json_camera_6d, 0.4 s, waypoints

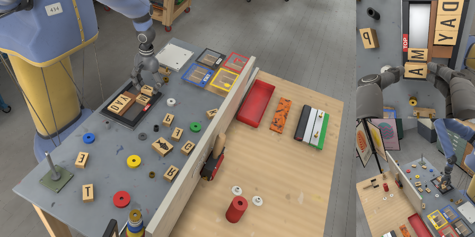R -135 -140 1290, -4 70 71, -88 -36 30, 51, tips 0 -37 176, 15 37 178, -15 37 178. Base. Camera 938, 11 -67 -73
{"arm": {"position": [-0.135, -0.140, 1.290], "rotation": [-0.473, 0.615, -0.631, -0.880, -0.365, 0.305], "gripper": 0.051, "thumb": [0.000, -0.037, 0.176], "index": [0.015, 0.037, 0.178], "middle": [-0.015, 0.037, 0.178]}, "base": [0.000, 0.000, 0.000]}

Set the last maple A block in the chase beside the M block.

{"arm": {"position": [-0.138, -0.137, 1.293], "rotation": [-0.464, 0.620, -0.633, -0.885, -0.362, 0.293], "gripper": 0.037, "thumb": [0.000, -0.029, 0.174], "index": [0.015, 0.031, 0.176], "middle": [-0.015, 0.030, 0.177]}, "base": [0.000, 0.000, 0.000]}
